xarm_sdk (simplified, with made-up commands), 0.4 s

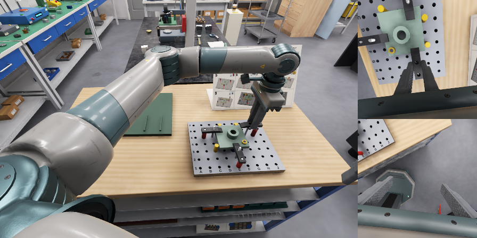R 453 -262 223, 0 0 -100, 0 -100 0, 128. L 653 20 99, 0 0 -100, 83 56 0, 22. Base. Head 31 45. Camera 126 40 566, 60 36 -71, 51 -86 0
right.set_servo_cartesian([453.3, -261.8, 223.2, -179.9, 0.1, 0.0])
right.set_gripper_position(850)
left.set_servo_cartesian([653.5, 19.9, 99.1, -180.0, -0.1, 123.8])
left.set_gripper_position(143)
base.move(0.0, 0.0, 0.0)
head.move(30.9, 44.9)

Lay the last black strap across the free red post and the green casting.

right.set_servo_cartesian([453.3, -261.8, 223.2, -180.0, 0.1, 0.0])
left.set_servo_cartesian([654.0, 19.8, 87.0, -180.0, -0.1, 123.8])
left.set_gripper_position(0)
base.move(0.1, -0.1, 0.0)
